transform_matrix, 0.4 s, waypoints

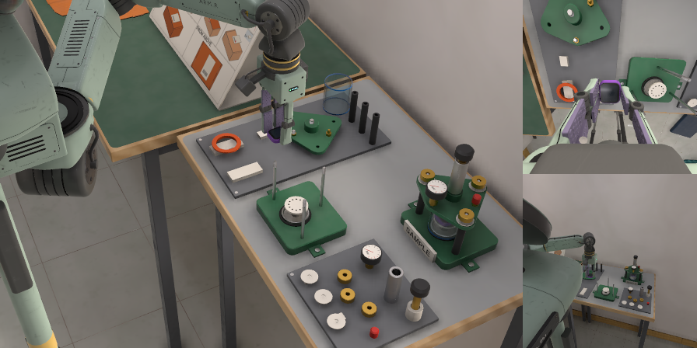R 624 -45 120, 0 0 -100, -1 -100 0, 33. Base. Camera 64 -927 1005, 37 62 -69, 86 -50 1
matrix: 1.000 -0.008 0.005 0.624 -0.008 -1.000 0.003 -0.045 0.005 -0.003 -1.000 0.120; gripper: 0.033
base: 0.000 0.000 0.000

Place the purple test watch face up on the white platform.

matrix: 0.999 -0.040 0.001 0.600 -0.040 -0.999 -0.002 -0.131 0.001 0.002 -1.000 0.142; gripper: 0.030
